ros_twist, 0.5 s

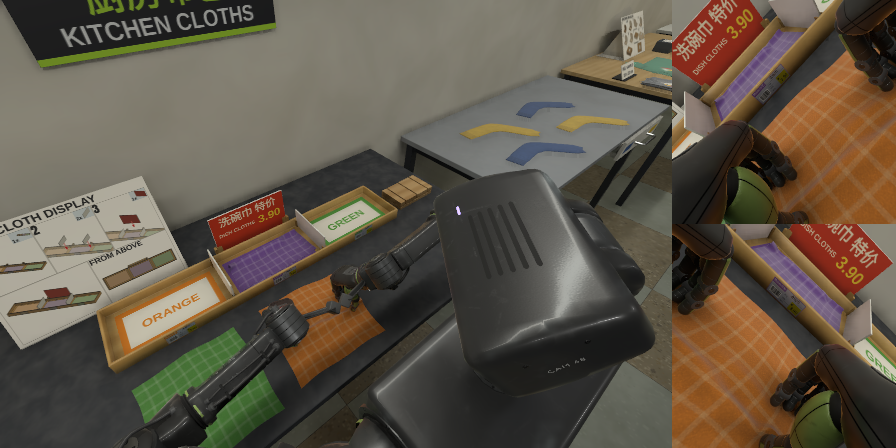R 409 -82 15, 1 1 -100, 99 12 1, 28, tips 15 12 125, 21 53 126, 4 57 126, -12 54 122, -28 59 109. L 422 80 15, 1 -1 -100, -96 27 -2, 30, tips 15 -11 124, 21 -56 125, 4 -57 125, -12 -57 122, -28 -57 109. Base. Camera -4 252 764, 59 -45 -66, -62 -79 -2

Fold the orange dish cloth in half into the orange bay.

right_twist: {linear: {x: 0.013, y: 0.002, z: 0.000}, angular: {x: 0.00, y: 0.00, z: 0.00}}
right_gripper: {position: 0.012}
right_thumb: {thumb_x: -0.001, thumb_y: 0.015, thumb_z: -0.002}
right_index: {index_x: 0.000, index_y: -0.008, index_z: -0.002}
right_middle: {middle_x: 0.000, middle_y: -0.007, middle_z: -0.002}
right_ring: {ring_x: 0.000, ring_y: -0.007, ring_z: 0.001}
right_little: {little_x: 0.001, little_y: -0.016, little_z: 0.000}
left_twist: {linear: {x: 0.015, y: -0.004, z: 0.000}, angular: {x: 0.00, y: 0.00, z: 0.00}}
left_gripper: {position: 0.007}
left_thumb: {thumb_x: 0.000, thumb_y: 0.000, thumb_z: 0.000}
left_index: {index_x: 0.000, index_y: 0.013, index_z: -0.002}
left_middle: {middle_x: 0.000, middle_y: 0.015, middle_z: 0.000}
left_ring: {ring_x: 0.000, ring_y: 0.016, ring_z: 0.000}
left_little: {little_x: 0.000, little_y: 0.014, little_z: 0.000}
cmd_vel: {linear: {x: 0.000, y: 0.000}, angular: {z: 0.000}}
